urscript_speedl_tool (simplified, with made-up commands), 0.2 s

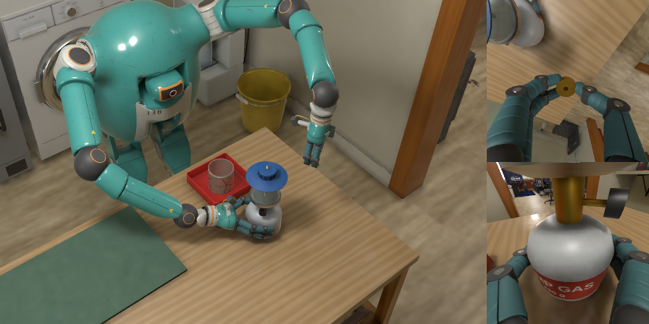R 95 1425 1173, 94 25 24, 25 -2 -97, 100, tips 0 -55 147, 12 62 148, -12 61 148. L 240 1257 1252, 0 100 0, 43 0 90, 16, tips 0 16 144, 12 -17 146, -12 -17 146. Base. Camera 1469, 2 71 70, 100 -3 0

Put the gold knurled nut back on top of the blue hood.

right: speedl(in_tool([0.000, 0.000, 0.000, 0.00, 0.00, 0.00]), a=5)
right: rq_move(83)
right: set_thumb([0.000, 0.000, 0.000])
right: set_index([0.000, 0.000, 0.000])
right: set_middle([0.000, 0.000, 0.000])
left: speedl(in_tool([0.023, -0.033, -0.217, 0.01, -0.01, -0.10]), a=5)
left: rq_move(252)
left: set_thumb([0.000, 0.000, 0.000])
left: set_index([0.000, 0.000, 0.000])
left: set_middle([0.000, 0.000, 0.000])
set_base([0.000, 0.000, 0.00])
